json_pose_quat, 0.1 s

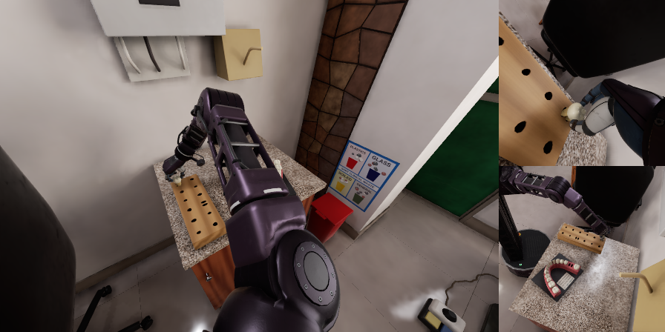R 540 -435 76, 22 -16 -96, 60 80 0, 15, tips 13 21 104, 13 58 105, 5 37 53, -8 35 48, -18 34 44. Base. Head -69 39. Camera 83 -83 542, 28 -72 -63, -93 -37 0
{"arm": {"position": [0.540, -0.435, 0.076], "rotation": [0.132, 0.311, 0.940, -0.043], "gripper": 0.015, "thumb": [0.013, 0.021, 0.104], "index": [0.013, 0.058, 0.105], "middle": [0.005, 0.037, 0.053], "ring": [-0.008, 0.035, 0.048], "little": [-0.018, 0.034, 0.044]}, "base": [0.000, 0.000, 0.000], "head": [-1.196, 0.679]}

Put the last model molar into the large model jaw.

{"arm": {"position": [0.537, -0.435, 0.114], "rotation": [0.131, 0.323, 0.936, -0.045], "gripper": 0.000, "thumb": [0.014, 0.033, 0.101], "index": [0.014, 0.047, 0.102], "middle": [0.005, 0.038, 0.052], "ring": [-0.009, 0.036, 0.047], "little": [-0.018, 0.035, 0.043]}}
